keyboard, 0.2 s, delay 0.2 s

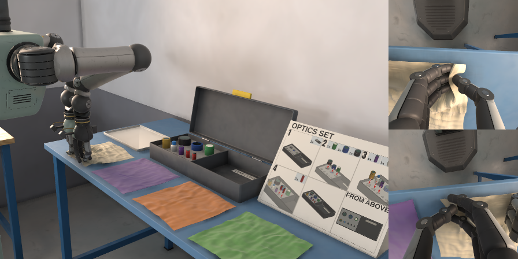R -437 619 1539, 0 100 0, -63 0 78, 0, tips 0 -2 142, 23 -1 144, 0 14 148, -23 -1 143. L -517 630 1660, 0 100 -1, -62 1 78, 3, tips 0 7 142, 23 -12 145, 0 -14 146, -23 -12 146. Base. Camera 647, 1 30 95, 100 -2 0

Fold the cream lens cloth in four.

L> r2 x3
